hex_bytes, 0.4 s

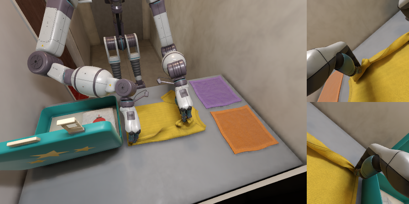R -89 648 310, -8 97 -22, 23 -19 -95, 0, tips 21 47 154, 25 66 155, 9 56 78. L 169 609 411, 20 96 -22, -21 26 94, 0, tips 20 -47 154, 25 -66 155, 9 -56 78. Base. Camera 690, 1 76 65, 100 -2 0

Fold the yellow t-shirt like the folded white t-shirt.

80C7A382D7B08327F9FFF8008008008008008008008008008259008B18648596CDFFF800800800800800800800800800800800800
